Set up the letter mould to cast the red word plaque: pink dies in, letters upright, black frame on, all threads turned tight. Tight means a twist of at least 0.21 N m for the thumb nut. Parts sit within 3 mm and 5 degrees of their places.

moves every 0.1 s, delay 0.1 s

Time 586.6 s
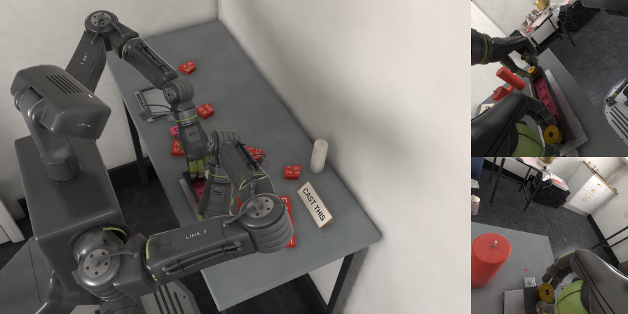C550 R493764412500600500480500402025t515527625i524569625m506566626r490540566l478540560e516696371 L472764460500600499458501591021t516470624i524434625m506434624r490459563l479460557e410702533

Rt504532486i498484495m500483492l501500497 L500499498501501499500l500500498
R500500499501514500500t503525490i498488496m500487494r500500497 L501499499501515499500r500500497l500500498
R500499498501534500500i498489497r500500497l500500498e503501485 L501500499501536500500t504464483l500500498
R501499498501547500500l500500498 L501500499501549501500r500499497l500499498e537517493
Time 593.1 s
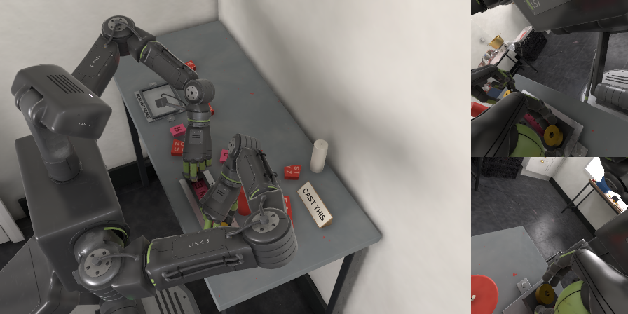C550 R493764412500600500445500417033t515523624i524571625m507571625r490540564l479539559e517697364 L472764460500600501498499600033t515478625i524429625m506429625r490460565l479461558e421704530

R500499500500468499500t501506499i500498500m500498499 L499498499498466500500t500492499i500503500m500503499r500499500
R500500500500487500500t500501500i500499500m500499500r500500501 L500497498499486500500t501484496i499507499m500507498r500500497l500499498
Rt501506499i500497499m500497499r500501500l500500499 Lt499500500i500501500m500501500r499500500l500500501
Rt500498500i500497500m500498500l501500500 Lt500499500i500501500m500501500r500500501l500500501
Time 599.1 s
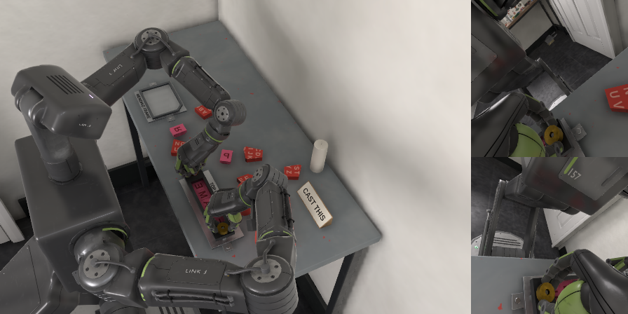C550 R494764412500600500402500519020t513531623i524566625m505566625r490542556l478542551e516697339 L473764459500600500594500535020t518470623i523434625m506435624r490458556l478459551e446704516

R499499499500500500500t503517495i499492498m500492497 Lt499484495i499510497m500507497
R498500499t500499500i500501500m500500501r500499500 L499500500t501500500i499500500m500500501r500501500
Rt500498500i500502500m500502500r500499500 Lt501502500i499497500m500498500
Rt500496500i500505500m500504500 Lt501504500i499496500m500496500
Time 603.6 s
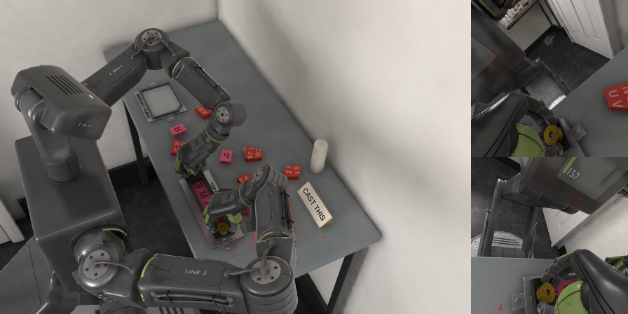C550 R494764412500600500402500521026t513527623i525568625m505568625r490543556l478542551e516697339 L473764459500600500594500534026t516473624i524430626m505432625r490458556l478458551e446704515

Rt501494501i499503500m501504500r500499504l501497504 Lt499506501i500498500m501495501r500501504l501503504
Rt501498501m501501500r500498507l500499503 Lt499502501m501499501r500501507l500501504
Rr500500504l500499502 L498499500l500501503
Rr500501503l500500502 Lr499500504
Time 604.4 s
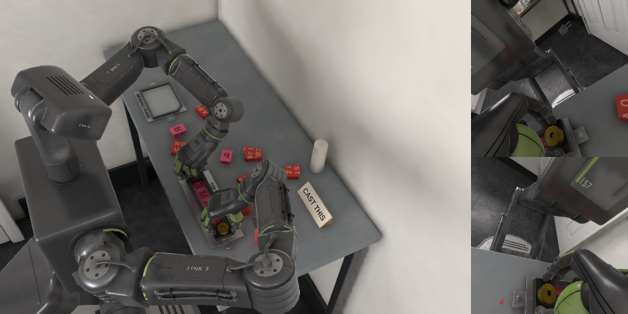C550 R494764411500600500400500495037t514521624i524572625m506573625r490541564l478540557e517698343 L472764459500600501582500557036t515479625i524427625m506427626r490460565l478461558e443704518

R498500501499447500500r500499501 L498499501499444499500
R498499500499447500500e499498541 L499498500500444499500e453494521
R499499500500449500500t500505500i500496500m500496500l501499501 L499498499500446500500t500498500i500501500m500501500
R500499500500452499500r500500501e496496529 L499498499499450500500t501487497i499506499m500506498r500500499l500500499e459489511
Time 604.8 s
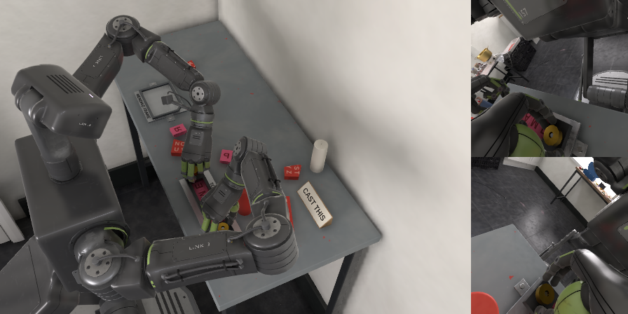C550 R493764412500600500433500425036t515521624i524572625m506573625r490541565l478540559e518698361 L472764460500600501513499599036t515479625i524427625m506427625r490460566l479461560e425703528

R500499500500457499500m500496500 L499499500499454499500t500498500i500502500m500502500r499500500l500501500
R500499500499472500500t501506499i499497500r500500499 L499498499499470499500t501485497i499508499m500507498r500500498l500500499
R500500499499489500500t501500500i500499500r500499500 L499498498499488500500t502480494i499511498m499510497r500500497l500500497
R500500499500498500500t500499500r500499500 Ll501500497
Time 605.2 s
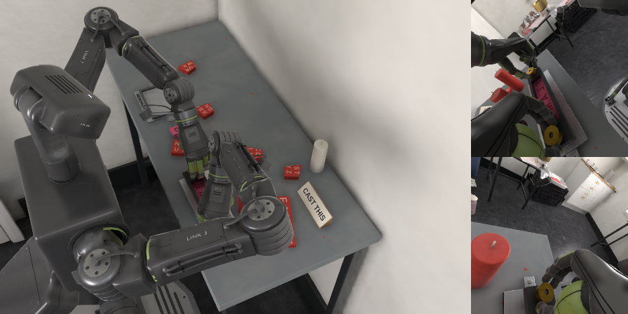C550 R493764412500600500480499402026t515527624i524568625m506568625r490540566l479539559e516697371 L472764460501600500459501591023t515471624i524432625m506432624r490460565l479461559e411698532

Rm500498500 Lt502481494i499510497m500509497r500500497l501499497
Rm500496500 Lt504470488i498516495m500514495r500500497l501499498
Rr500501500 Lt504466485i497518494m500516494l500500498
Rt500503500i499499500m501500500 Lt504464484i497518494m499517494r500500497l500500498
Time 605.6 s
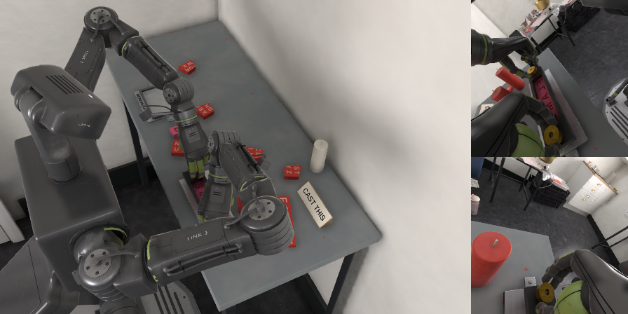C550 R493765412500600500480500402027t515526624i524568625m506566625r490540566l479539559e516697371 L472764460500600499459501591021t515470624i524434625m506434624r490460561l479460555e410698532

Rt502518495i499491498m500493497r500501498l500501499 Li497518494m499517493l500500498
Rt503531488i498485495m500487494r500500497l501500497 Lt505464483r500499497l500499498
R500499499500501500500t503525491i498487496m499488495l501500497 L500499499500501500500l500499498
R500499498500517500500t503525491i498485496m499487495r500500497l501500497e501498493 L501500499501517500500e512511500
R500499498501537500500t503526491r500500497l500500497 L501500499501539500500r499499499l500499499
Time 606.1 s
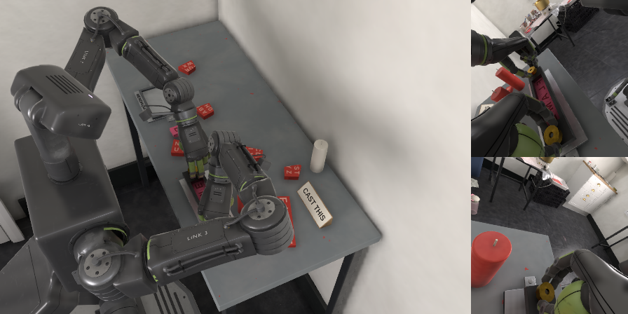C550 R493765413500600500477500403021t515530624i524567625m506565624r490540563l479539557e516697370 L472764460500600500462500593020t516469624i524434625m506434625r490459557l479459552e412700532

R501499498501548500500t503528489i498485495m500487495r500500497e504502474 L501500499501551500500
R501499498500552500500t504530488i497485495m500486495r500500497l500500498 L500500499500555500500
R501499498500553500500t505533486i497483494m500485494r500500497l500501498e502502463 L500500498500556500500t502465484i497520493r500499499e548507481
R500499497501553500500t506536484i497482494m499483493 L500500498500556500500
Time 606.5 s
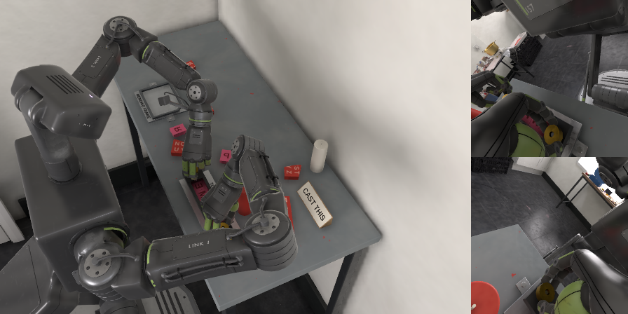C550 R493765412500600500424500435021t514529624i524566625m506565625r490540560l479539554e518698361 L472764460500600500526500597020t517469624i524433625m506435624r490458557l478458551e425705529

R500499497501553500500m499483492r500501498l500501498e497499454 L500500498501556500500e545500473
R500499497500553500500 L500500498501556500500e542495470
R500499498500537500500l500501499 L499500499501539500500e528492477
R499499498501516500500t506535484i497481493m501483492r499501499 L499500499501517500500t501465483m500516493r500499499
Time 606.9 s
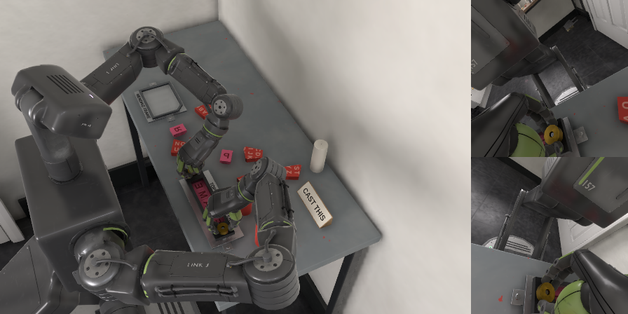C550 R494765412500600500400500509020t514530624i524566625m504565625r491541557l479540552e516697342 L473764459500600499589500546020t517469624i524434625m506435624r490458556l478458551e444705518

hold
hold
Rt505531487i498483494m500484493r500501499l500501500 Lt500468486i497518494m500514494
Rt502515495i499492498m500493497 Lt500485495i499508498m500507498
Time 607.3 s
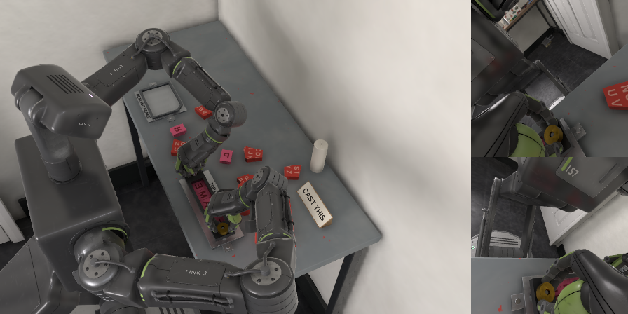C550 R494765412500600500403500523020t514530624i523566625m506565625r490542557l478541551e516697338 L473764459500600500595500532020t517469624i524434625m506435624r490457556l478458551e447704515

Rt500499500i500501500m500501500r500499500l500499500 Lt501500500i500499500m499500500
Rt500498500i500503500m500502500r500499501l500499500 Lt501503500i500497500m500498500
Rt500496500i500504500m500504500 L499500500t500504500i500495500m500496500
Rt500492500i500507500m500507500r500500503l501499502 Lt499508500i500493500m500493500r500501502l500501502
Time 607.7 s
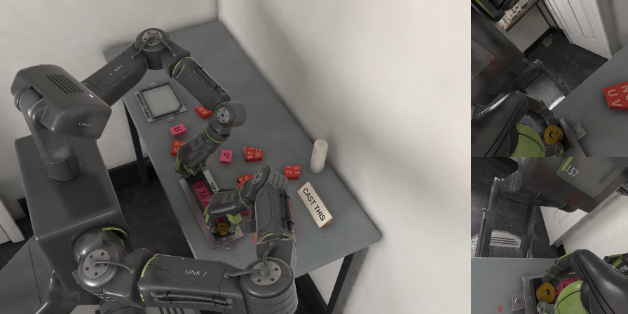C550 R494764412500600500403500523025t514528624i524568625m505567625r490541557l478541551e516697338 L473764459500600500595500532024t517472624i525432625m506433625r490457556l478458551e447704515

Rt501493500i500504500m501507500r500500504l501499505 Lt498508500i499495500m500493500r500502506l500501503
Ri500501500m501503500r500499503l501499505 Lt499505500i499499500m500498500r500501504l501503504
Rt501499500r500499506 Lt499501500r500503504l501501505
R498499500m500498500 Lr500502504l500500503
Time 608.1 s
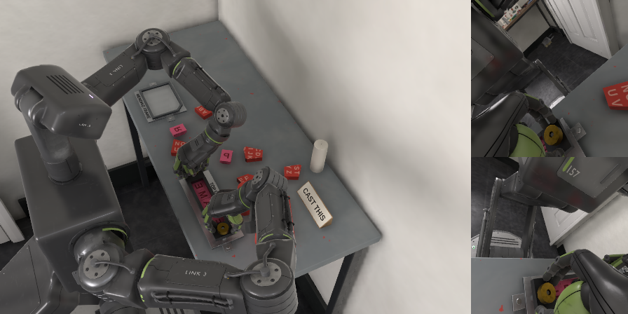C550 R494765412500600500403500523038t515521624i524573625m506574625r490541561l479540555e516697338 L473764459500600500595500532038t516479624i524426625m506426625r490459560l478460554e447704515

R498499500500499500500m500499500r500500504l500500502 L498499500l500500503
R498499500500484500500 L498499499500483500500
R499499501500463499500l500500502e507503534 L499499500500461500500r500500502e475501519
R498500502499451499500 L499499502500448500500l501500501
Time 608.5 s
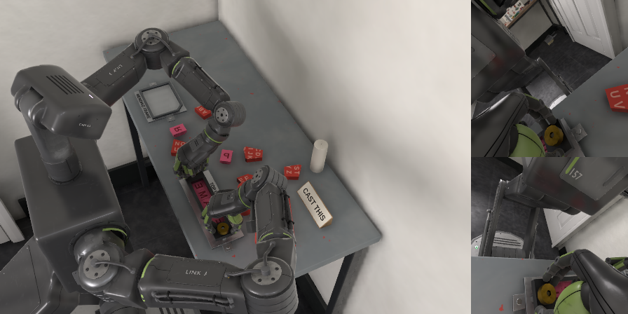C550 R493764411500600500401500513036t515521624i524572625m506573625r490540565l478539558e516698340 L472764459500600500591500541036t515479624i524427625m506428625r490461564l478461558e445704517

R498499502499447500500e503500547 L498499502500444500500r500499501e456497527
R498499501499446500500l501500501 L498499500500444499500r500499501
R499498499500447499500t500501500i500498500m500498500e497496538 L499498499500444499500t500499500i500502500m500501500e453493520
R499499499500450500500t500504500i500496500m500495500 L499498499499447500500t500496500i500505500m500504500
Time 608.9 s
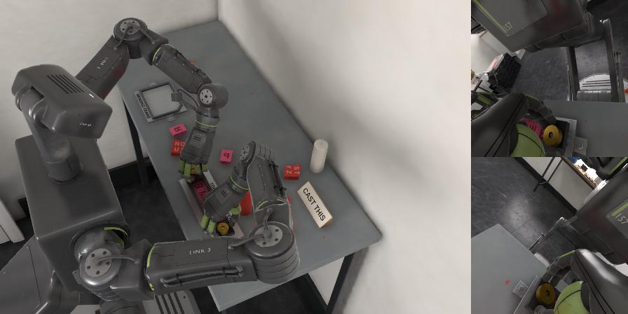C550 R493765412500600500426500433036t515521624i524572625m506573625r490540566l479539559e518698363 L472765460500600501524499597036t515479624i524427625m506428625r490460566l479461559e423702529

R500499500500452500500e495496528 L499498500499449500500e461486509
R500500501500463500500t500501500i500499500m500500501 L499499500500461499500e472480503
R500499500500481499500t500507499i500496499m500497499l500500499 L499498499500480499500t500494499i500503499m500502499r500500499
Rt501516496i499491498m500493497r500500497l500500497 Lt501484496i499508498m500507498r500500497l500500498
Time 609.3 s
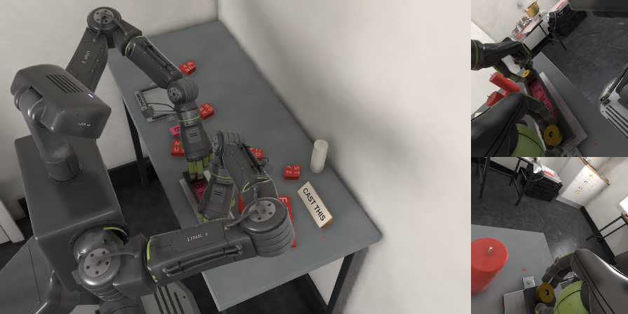C550 R493764413500600500479500402030t515524624i524569625m506569626r490540566l479539559e516697371 L472764460500600500460500592029t516475624i524431626m506431625r490460566l479461559e411696531

R500500499500500500500t502523494i498488497m500489496 Lt502477493i498512496m500510496l500500497
Rt502521493i498488497m500490496r500500497 L500499499r500500497
Rt503527489i498485495m499487495r500500497l501500498 Lt502477492i498513496m500510496r500500497l501500498
R500499499500510500500t503527489i498484495l501501498 L500499499500510500500t502474490i498515496m500512496r500500497l501499498e506511501
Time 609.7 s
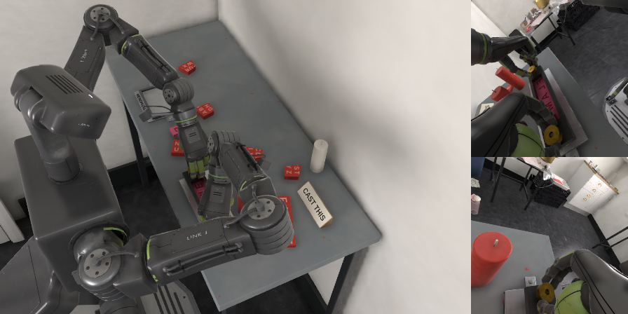C550 R493765413500600500481500402022t515529623i523567625m506566624r490540563l479540557e516697371 L472764460500600500458500591022t516470623i524433625m506434624r490460563l479461557e411696531

R500499498500530500500t504529488i498482494m499485494r500500497l501501498 L500499499500529500500r500500497l501499498
R500500498500546500500t504532487i497481494m500484494r500500497l500500498e504503478 L501499499500544500500t502472489i498518495m500514495r500500497l500500498
R500500498501552500500t504532486l500500498 L501500499500550500500t502469487i498520494m499517494l500500498
R500499497501554500500t505534485i497481494r500501497l500500498e503502462 L500500498500552500500t502468486i497521493m499517493r500499498l500500498
